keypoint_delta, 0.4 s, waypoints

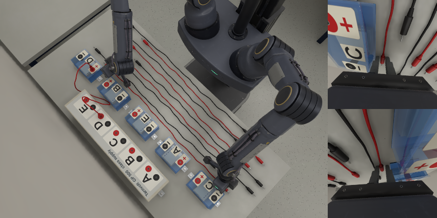R -264 1115 550, -47 79 39, -73 -10 -68, 18. L 251 1114 3, 13 93 -35, 71 16 68, 17. Base. Camera 1131, 0 96 29, 100 0 0

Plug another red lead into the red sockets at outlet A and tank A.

R500501500487498489512501512 L500501500489497489513502512 B500500500
